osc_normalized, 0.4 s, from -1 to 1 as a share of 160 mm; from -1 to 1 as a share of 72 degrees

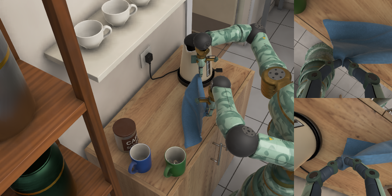R 258 -389 171, 0 0 -100, 20 98 0, 0, tips 0 -5 96, 0 5 96. L 293 -181 172, 15 -18 -97, -17 -97 15, 0, tips 0 5 97, 0 -5 97. Camera 586 568 1130, -7 -67 -74, -98 18 -8

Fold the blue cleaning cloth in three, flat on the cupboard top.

[-0.018, -0.073, 0.392, -0.004, 0.002, 0.058, 1.00, 0.000, 0.000, 0.000, 0.000, 0.000, 0.000, -0.100, -0.051, 0.388, -0.063, 0.012, 0.057, 1.00, 0.000, 0.000, 0.000, 0.000, 0.000, 0.000]
